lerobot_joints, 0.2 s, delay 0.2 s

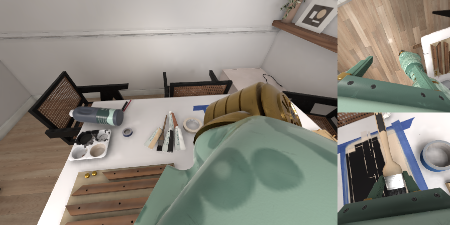R joints -42 7 77 95 73 -63 4, -42 -693 798, 26 -51 -82, -88 -47 1, 50. L joints 7 135 0 104 163 -94 38, 385 433 1182, 0 0 -100, 0 -100 0, 110. Torso joints 325. Base. Head -62 45. Camera 109 -71 1363, 33 -62 -71, -88 -47 0
{"right_j1.pos": -42.0, "right_j2.pos": 6.9, "right_j3.pos": 76.9, "right_j4.pos": 94.9, "right_j5.pos": 73.3, "right_j6.pos": -62.7, "right_j7.pos": 3.6, "right_grip.pos": 46, "left_j1.pos": 6.6, "left_j2.pos": 135.4, "left_j3.pos": -0.4, "left_j4.pos": 104.2, "left_j5.pos": 162.7, "left_j6.pos": -94.3, "left_j7.pos": 38.1, "left_grip.pos": 100, "t1.pos": 324.8, "forward.pos": 0.0, "left.pos": 0.0, "turn_left.pos": 0.0, "pan.pos": -61.7, "tilt.pos": 45.4}

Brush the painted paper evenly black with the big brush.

{"right_j1.pos": -36.5, "right_j2.pos": 17.6, "right_j3.pos": 76.3, "right_j4.pos": 85.6, "right_j5.pos": 68.2, "right_j6.pos": -64.3, "right_j7.pos": 9.4, "right_grip.pos": 37, "left_j1.pos": 6.7, "left_j2.pos": 135.5, "left_j3.pos": -0.4, "left_j4.pos": 104.2, "left_j5.pos": 162.7, "left_j6.pos": -94.3, "left_j7.pos": 38.1, "left_grip.pos": 100, "t1.pos": 324.6, "forward.pos": 0.0, "left.pos": 0.0, "turn_left.pos": 0.0, "pan.pos": -61.7, "tilt.pos": 45.4}
